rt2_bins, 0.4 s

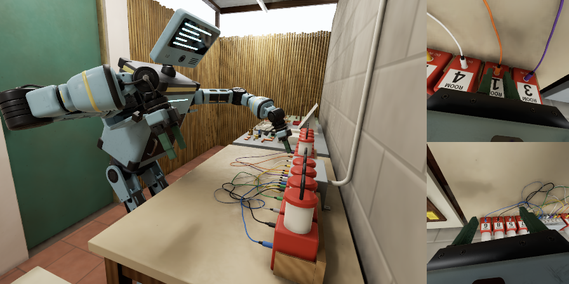R 394 -394 229, 40 11 -91, -25 97 0, 90. L 663 334 74, 42 0 -91, 0 100 0, 24. Base. Camera 728 -930 413, -37 90 -25, 92 39 3

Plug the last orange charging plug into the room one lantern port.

0 128 128 128 128 128 128 46 73 120 167 128 127 116 153 128 128 128
